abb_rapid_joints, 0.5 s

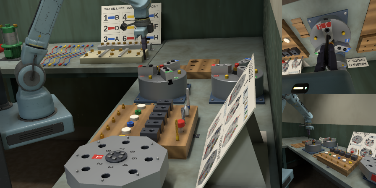R joints 4 22 -11 97 -15 72 1, 539 -104 216, 2 0 -100, 61 79 1, 7. Torso joints 457. Base. Camera -163 -1643 622, 37 86 -35, 90 -42 -9
MoveAbsJ [4.4,21.7,-10.7,96.9,-15.2,71.7,1.5], vmax, fine, tool0;
g_MoveTo 7.4;
Set_torso [457.3];
Set_base [0.0,0.0,0.0];

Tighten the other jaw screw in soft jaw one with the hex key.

MoveAbsJ [14.1,22.3,2.1,95.6,-20.4,72.4,-53.7], vmax, fine, tool0;
g_MoveTo 0.0;
Set_base [-0.1,-0.1,0.0];
